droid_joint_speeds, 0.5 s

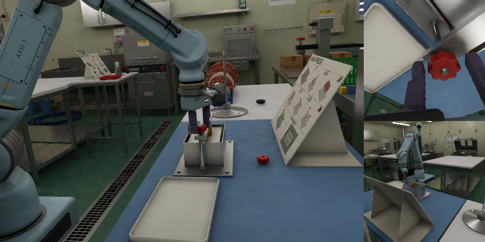R joints 65 24 -3 105 -15 60 -145, 243 -440 136, 0 0 -100, 87 -50 0, 45. Torso joints 482. Camera -492 -551 364, 95 19 -27, 17 -98 -8

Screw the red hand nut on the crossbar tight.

[0.03, 0.03, 0.04, -0.05, -0.03, 0.02, -0.47, 0.69, 0.000]
